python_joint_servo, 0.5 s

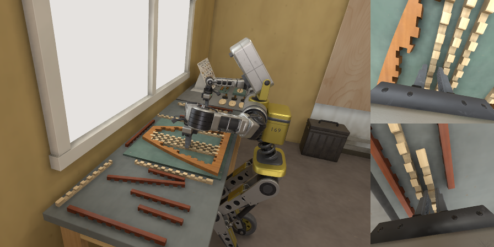R joints 95 83 -95 100 -89 89 -162, 387 -448 32, 0 0 -100, 1 100 0, 15. L joints 114 47 -114 125 -81 76 72, 353 167 43, 0 0 -100, -1 -100 0, 25. Torso joints 326. Base. Camera 96 1224 670, 23 -88 -42, -95 -29 8
right.servo_j([1.650, 1.448, -1.657, 1.752, -1.560, 1.561, -2.828])
right.gripper.move(0.015)
left.servo_j([1.983, 0.825, -1.997, 2.175, -1.405, 1.323, 1.263])
left.gripper.move(0.025)
torso.move(0.326)
base.move(0.000, 0.000, 0.000)

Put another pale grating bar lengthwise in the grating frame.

right.servo_j([1.711, 1.417, -1.574, 1.977, -1.457, 1.665, -2.561])
right.gripper.move(0.000)
left.servo_j([2.094, 1.112, -2.028, 2.148, -1.373, 1.467, 0.966])
